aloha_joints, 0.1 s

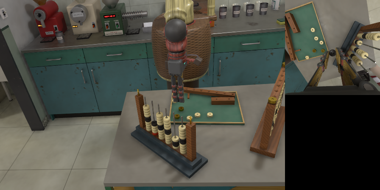R joints 5 33 26 80 1 41 104, 673 -47 195, 0 1 -100, 94 -33 -1, 24. Torso joints 417. Base. Camera 1549 -79 781, -83 -12 -54, -6 99 -12
[0.080, 0.573, 0.447, 1.397, 0.016, 0.724, 1.818, 0.19, 0.417, 0.000, 0.000, 0.000]

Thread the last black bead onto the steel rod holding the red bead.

[0.133, 0.581, 0.402, 1.344, 0.003, 0.812, 1.932, 0.14, 0.417, 0.000, 0.000, 0.000]
